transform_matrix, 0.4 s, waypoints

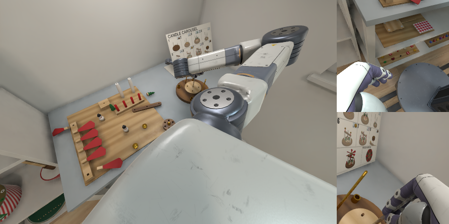R 257 -628 907, -6 -36 -93, -15 -92 37, 0, tips 15 44 124, 24 51 125, 6 52 124, -10 41 61, -21 40 56. L 151 333 824, -57 -37 -74, -79 49 37, 96, tips 15 12 123, 21 -106 124, 4 -106 125, -13 -107 122, -28 -104 102. Base. Head -58 55. Camera 88 -61 1339, 30 -49 -82, -85 -53 0
right matrix: 0.987 -0.146 -0.062 0.257 -0.158 -0.918 -0.364 -0.628 -0.004 0.369 -0.929 0.907; gripper: 0.000; thumb: 0.015 0.044 0.124; index: 0.024 0.051 0.125; middle: 0.006 0.052 0.124; ring: -0.010 0.041 0.061; little: -0.021 0.040 0.056
left matrix: -0.227 -0.789 -0.570 0.151 -0.791 0.491 -0.365 0.333 0.569 0.368 -0.736 0.824; gripper: 0.096; thumb: 0.015 0.012 0.123; index: 0.021 -0.106 0.124; middle: 0.004 -0.106 0.125; ring: -0.013 -0.107 0.122; little: -0.028 -0.104 0.102
base: 0.000 0.000 0.000
head: -1.013 0.958

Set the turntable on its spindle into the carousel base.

right matrix: 0.987 -0.146 -0.061 0.258 -0.158 -0.918 -0.365 -0.627 -0.003 0.370 -0.929 0.901; thumb: 0.015 0.045 0.123; index: 0.024 0.050 0.125; ring: -0.010 0.041 0.062; little: -0.021 0.039 0.056
left matrix: -0.227 -0.789 -0.570 0.151 -0.791 0.491 -0.365 0.333 0.568 0.368 -0.736 0.824
head: -1.011 0.958
